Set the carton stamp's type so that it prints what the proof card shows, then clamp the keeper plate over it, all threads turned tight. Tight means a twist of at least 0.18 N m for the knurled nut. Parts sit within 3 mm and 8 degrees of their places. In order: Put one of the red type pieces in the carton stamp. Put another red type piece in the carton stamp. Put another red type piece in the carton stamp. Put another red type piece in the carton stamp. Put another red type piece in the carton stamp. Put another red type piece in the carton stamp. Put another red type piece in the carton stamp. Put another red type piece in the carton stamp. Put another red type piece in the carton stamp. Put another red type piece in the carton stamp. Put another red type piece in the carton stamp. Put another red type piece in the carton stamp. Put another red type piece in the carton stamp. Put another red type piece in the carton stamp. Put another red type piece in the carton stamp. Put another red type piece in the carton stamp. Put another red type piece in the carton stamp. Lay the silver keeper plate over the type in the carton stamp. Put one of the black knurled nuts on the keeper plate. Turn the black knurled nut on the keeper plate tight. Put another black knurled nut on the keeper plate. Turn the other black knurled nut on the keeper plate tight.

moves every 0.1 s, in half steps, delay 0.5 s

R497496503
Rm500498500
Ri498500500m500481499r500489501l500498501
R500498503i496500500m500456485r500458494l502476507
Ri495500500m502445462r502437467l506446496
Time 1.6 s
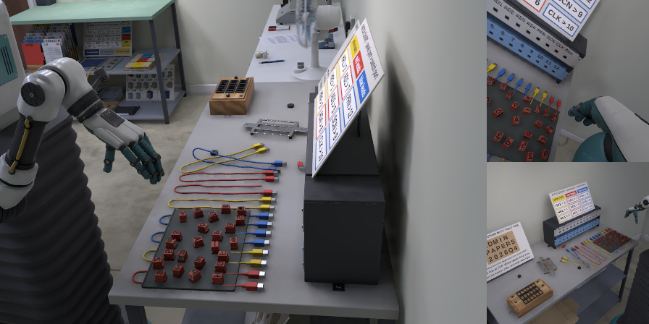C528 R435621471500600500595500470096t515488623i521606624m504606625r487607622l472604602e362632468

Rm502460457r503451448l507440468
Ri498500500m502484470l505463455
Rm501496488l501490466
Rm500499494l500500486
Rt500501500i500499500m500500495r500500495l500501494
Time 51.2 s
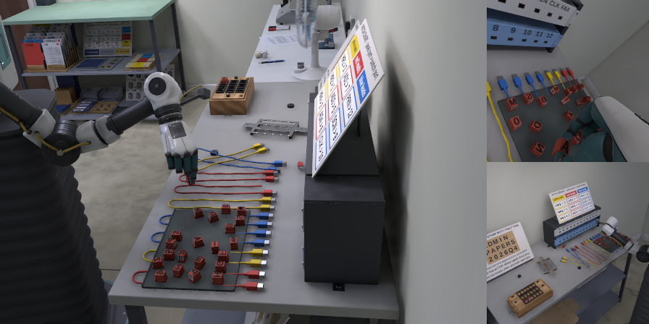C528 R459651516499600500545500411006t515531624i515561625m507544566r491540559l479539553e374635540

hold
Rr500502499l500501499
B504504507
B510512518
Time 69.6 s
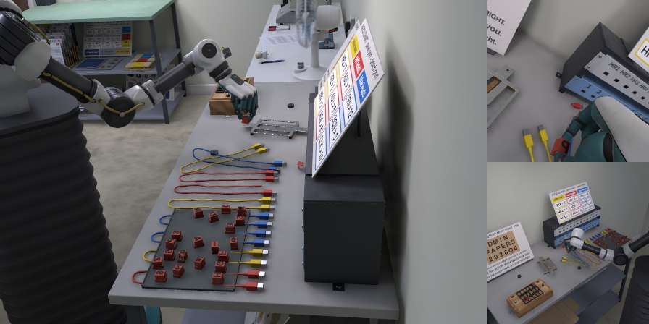C528 R492651614500600499594500465007t515531624i516561625m506545563r490542556l478541551e399629590

B523538530
B519532525
B515525520
B511518514
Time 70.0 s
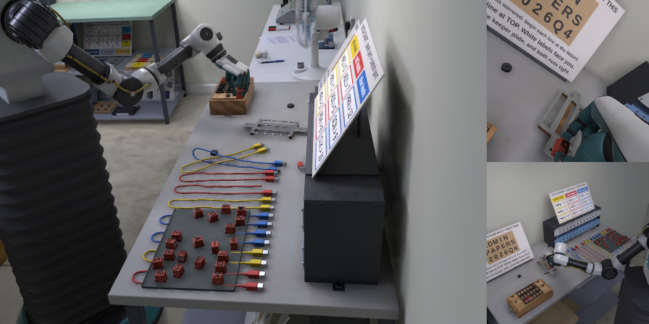C528 R486651656500600499597500476007t515531624i516561625m506545563r490542556l478541551e398629618

B506509507
hold
hold
R503512487500502500500 B500500500
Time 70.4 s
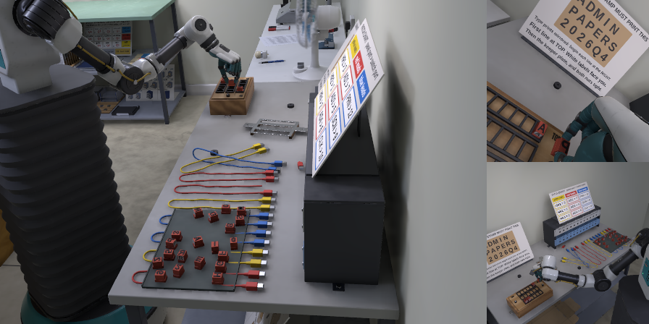C528 R479651688500600499599500485007t515531624i516561625m506545563r490542556l478541551e394629644

R503528487500506500500
R501536496
R499528502
R497516500500500500500
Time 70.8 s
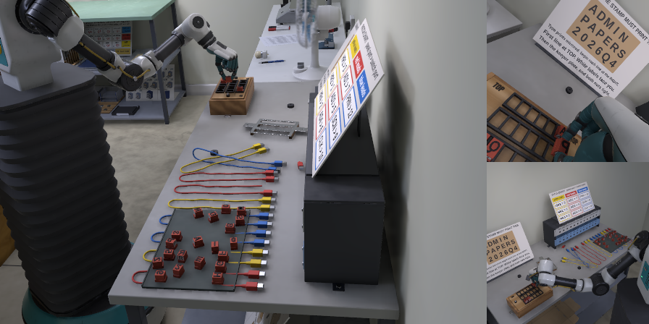C528 R477651695500600499599500487007t515531624i516561625m506545563r490542556l478541551e393629652

R497504497t502509498i501492498r499501499
hold
hold
hold
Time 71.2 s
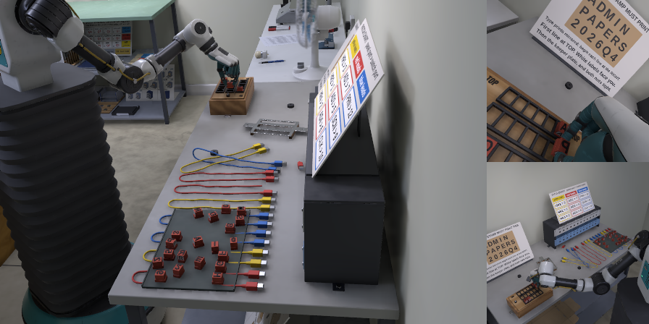C528 R478657693500600499599500484007t515531624i516561625m506545563r490542556l478541551e392630650

hold
hold
R497494500
hold
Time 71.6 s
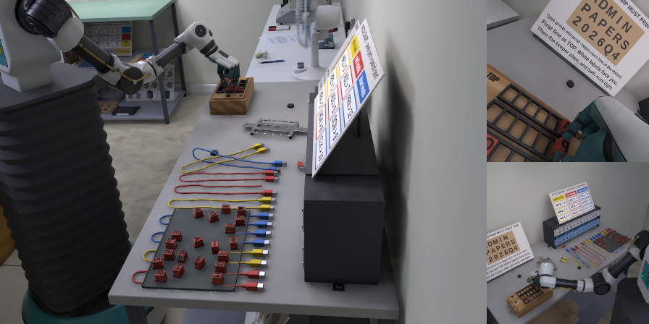C528 R478658693500600500599500484007t516531624i516561626m506545563r490543556l478542551e392631650

hold
hold
R496496502498496499500
R496496502498494499500
R494498500500492497500
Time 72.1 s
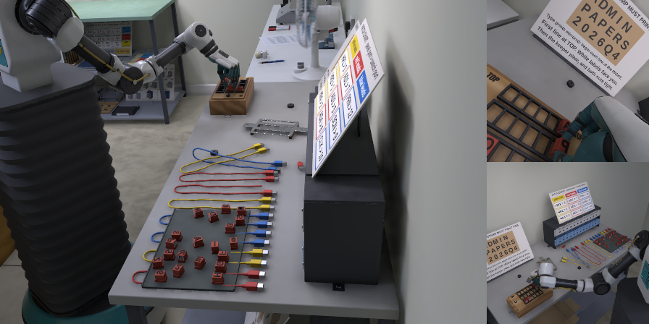C528 R478658693500600500599500484007t516531624i516561626m506545563r490543556l478542551e392630650

R494498500500492497500
hold
Rt499508498i501491497
hold
hold
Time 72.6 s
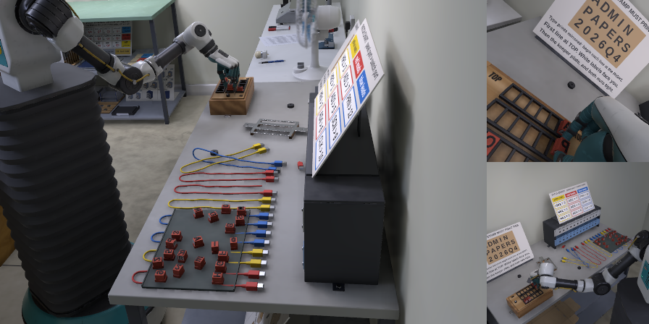C528 R478658693501600499599499487007t516531624i516561626m506545563r490543556l478542551e392631649

hold
R496498502
R496502502
R497506500
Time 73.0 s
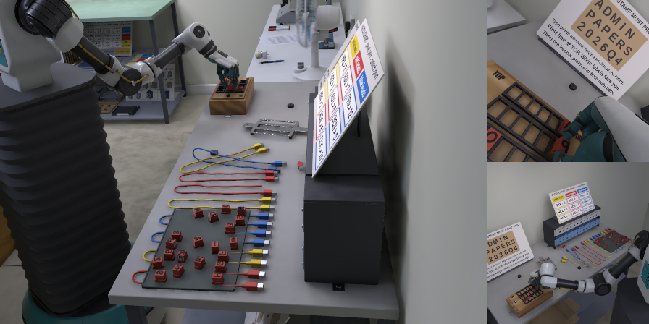C528 R478658693501600499599499490007t515531624i515561625m506545563r490543556l478542551e391632649

R497506500
R497506500
R496506499
hold
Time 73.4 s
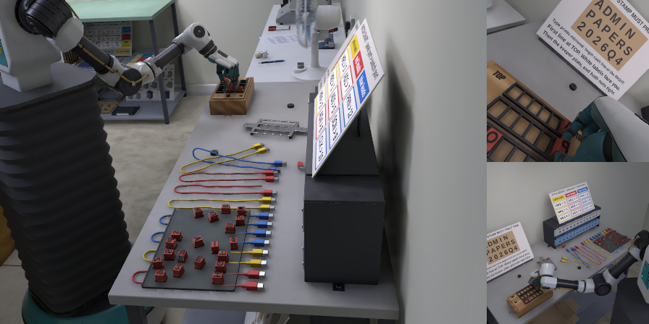C528 R478658693501600499599499490007t515531624i515561625m506545563r490543556l478542551e391631649

hold
hold
Rt501504499i501496499
Rt499500500i500499500
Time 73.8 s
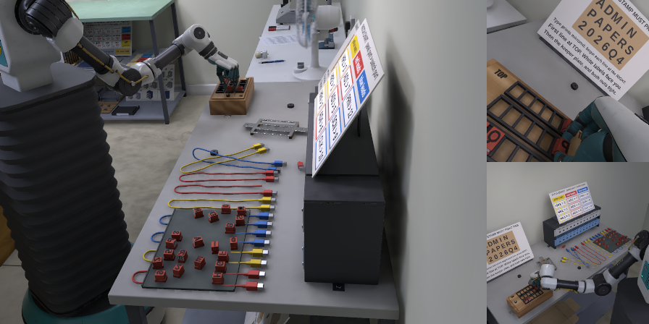C528 R478660693501600499599499490007t515531624i515561625m506545563r490543556l478542551e391632649

Rt500498500i500502500
Rt500496500i500504500
Rt500496500
Rt500498500
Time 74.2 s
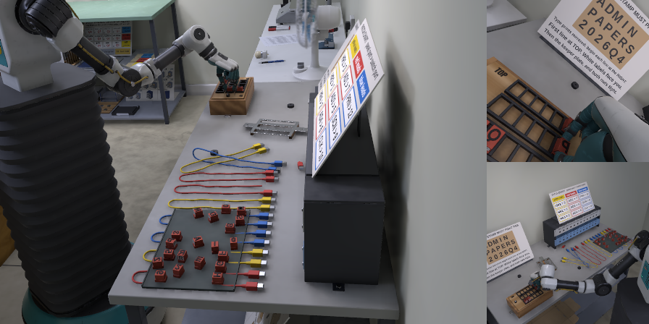C528 R478660693501600499599499490007t516531624i515561625m506545563r490543556l478542551e391632649

Ri499503500
hold
R498480499i499503500
R498448499500502500500
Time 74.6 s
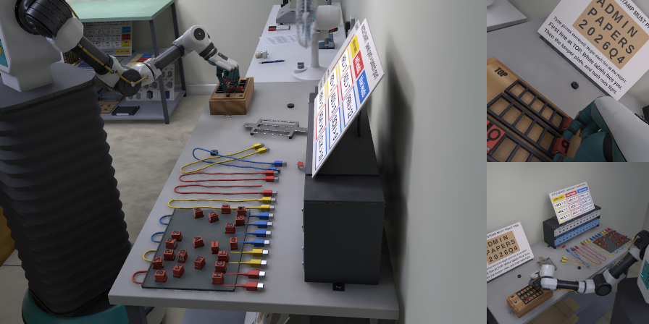C528 R478661693501600499599499490012t516528624i516564626m506545563r490543556l478542551e391632649

R499436489500512500500m500500502r500499501l500499501
R496452473500530500500m500501504r500499502
R496478452502552501500m500500505r500498506l501498505
R496490434502574501500m500498507r500499504l501499504
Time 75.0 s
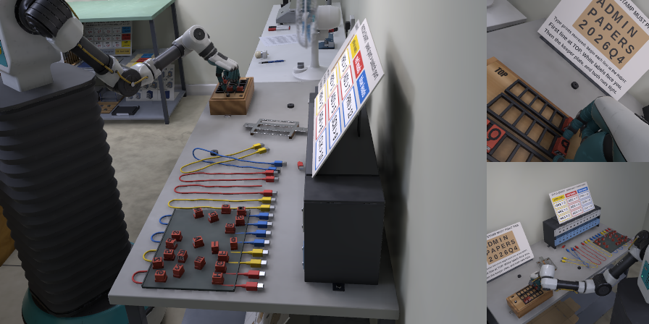C528 R478660693501600499599499490014t515526624i515566625m506545563r490543556l478542551e391632649

R496494424500584500500m500498506
R498496422500588500500m500501503r500498503l500500502
R497496432500576500500m500500502r500498503
R497496451500554500500m500500502r500499503l500500502
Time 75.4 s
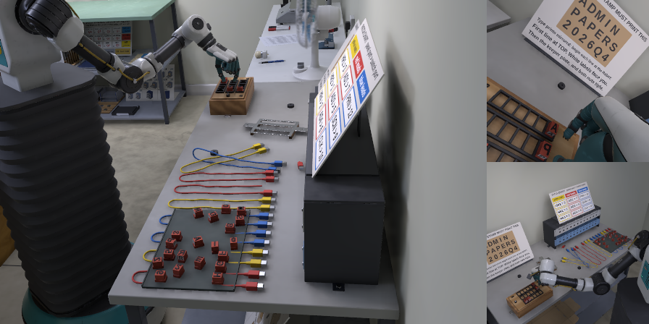C528 R477651690501600499597499476015t515526624i515568625m507545566r490542557l478541552e392630650

R496496471500532500500
R495496488499514502500m500500502r500501502l501500502
R497496497
hold
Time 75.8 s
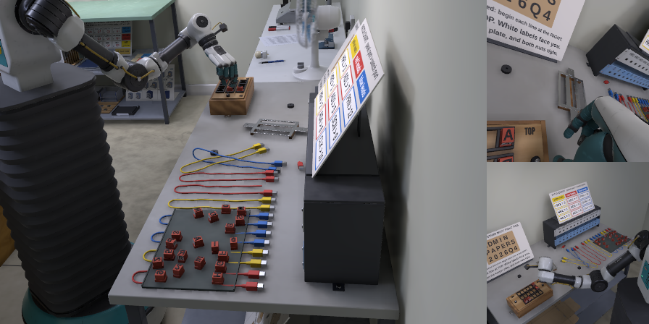C528 R477651675500600500568500427014t515526624i515568625m507544572r490540562l478539556e397628649

Rl500500501
hold
B499497495
B498491486
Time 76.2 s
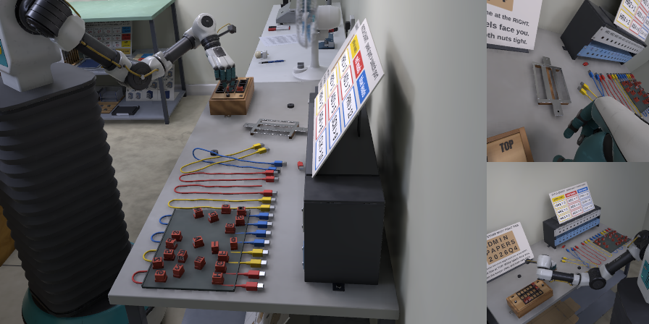C528 R477651669500600500552500415014t515526624i515568625m507543574r490540565l479539558e400627648

B497485475
R500498494 B495479465
B494473456
B492469447
B491465440
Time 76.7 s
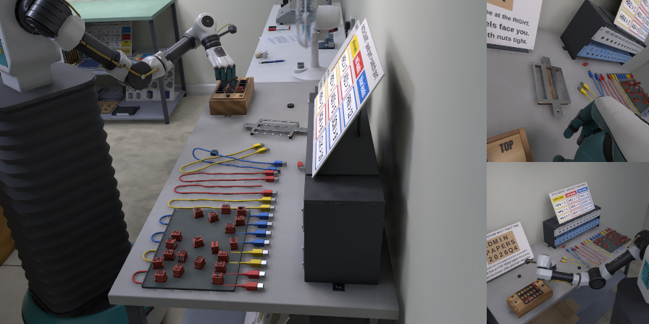C528 R478651668500600499552500414014t515526624i515568625m507543574r490540566l478539560e402627645

B490460433
B489458429
B487455424
B487454421
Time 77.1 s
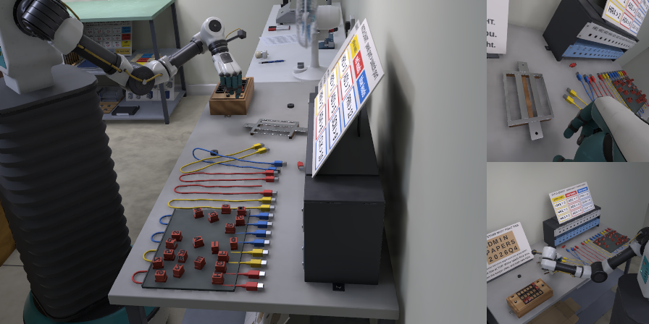C528 R484651646500600499543500410014t515526624i515568625m507543574r490540566l478539560e406627632

B487454421
B487453421
B487454423
B488456425
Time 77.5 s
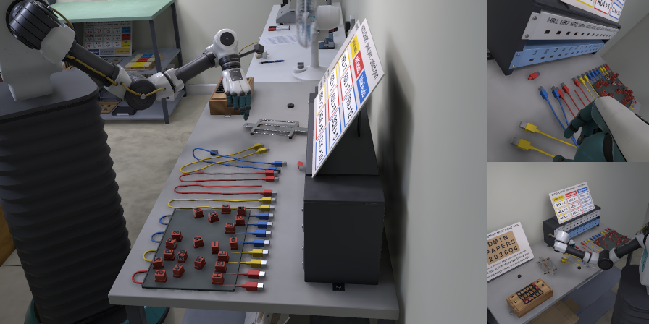C528 R492651591500600500522500402014t515526624i515568625m507543574r490540566l478539560e412627591

B489458429
B490462435
B491465442
B492470451
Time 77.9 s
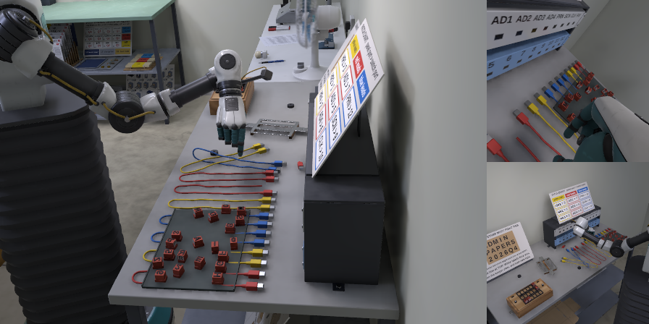C528 R485651534500600500498500400014t515526624i515568625m507543574r490540566l478539560e408627553

B494476459
B496481468
B497487478
B498493488
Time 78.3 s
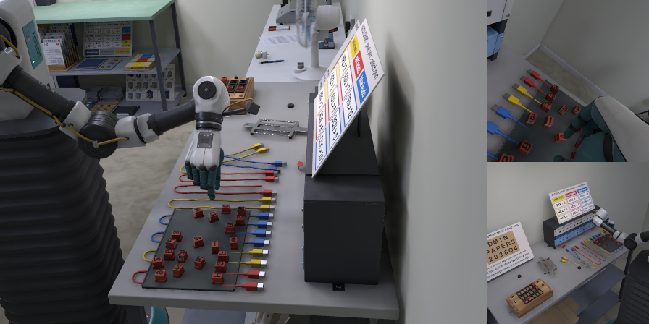C528 R469651486500600500477500403014t515526624i515568625m507543574r490540566l478539560e398627522

hold
hold
hold
hold
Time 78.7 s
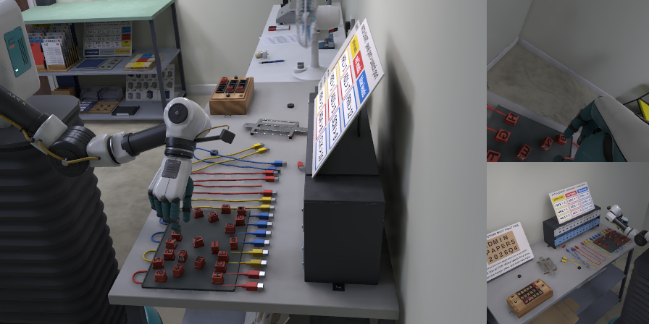C528 R455651462500600500466500406014t515526624i515568625m507543574r490540566l478539560e391627508

hold
hold
hold
hold
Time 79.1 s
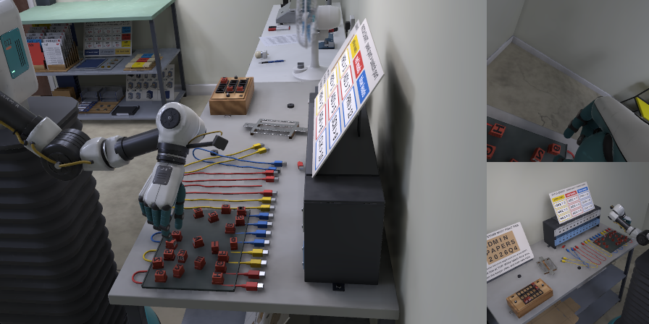C528 R454651460500600500465500406014t515526624i515568625m507543574r490540566l478539560e390627507

R497516503
R497540500
R494572498500502500500
R495586496
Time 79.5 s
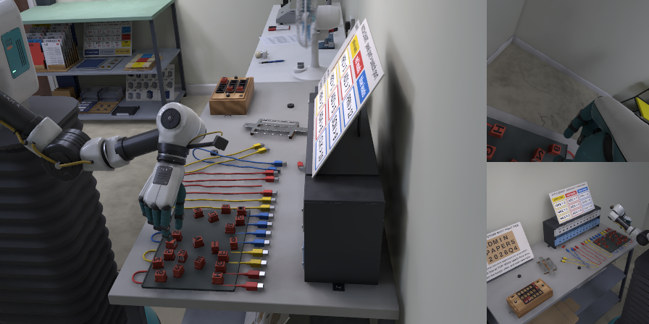C528 R454651459500600500465500406014t515526624i515568625m507543574r490540566l478539560e390627507

R496580499
R497560500
R497538503
R497522503
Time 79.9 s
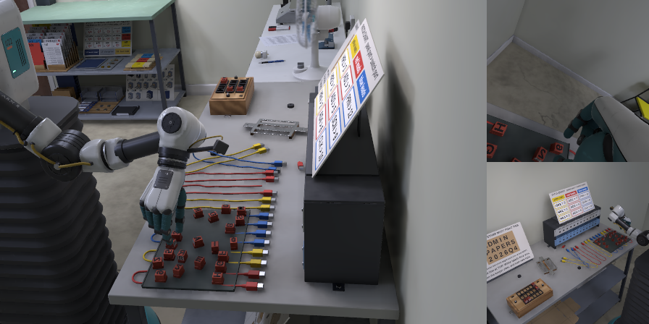C528 R454655459500600500465500406014t515526624i515568625m507543574r490540566l478539560e389628507

R497510503
hold
hold
R499496502
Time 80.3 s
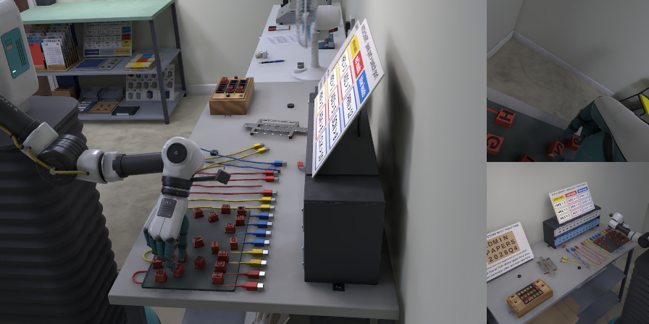C528 R453672458500600500464500407014t515526624i515568625m507543574r490540566l478539560e386631507

hold
Rt500505500i501494500
hold
Rt499505500i500494500
